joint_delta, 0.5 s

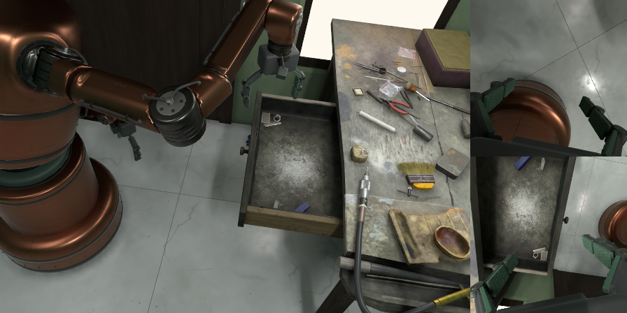R joints 72 94 -35 97 100 -104 -43, 638 -531 820, 0 -1 -100, -94 35 0, 138. L joints 13 -3 -55 102 -8 -102 57, 349 -56 330, 0 0 -100, 0 -100 0, 138. Torso joints 113. Camera 13 -1098 1584, 42 47 -78, 79 -61 6

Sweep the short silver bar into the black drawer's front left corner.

done
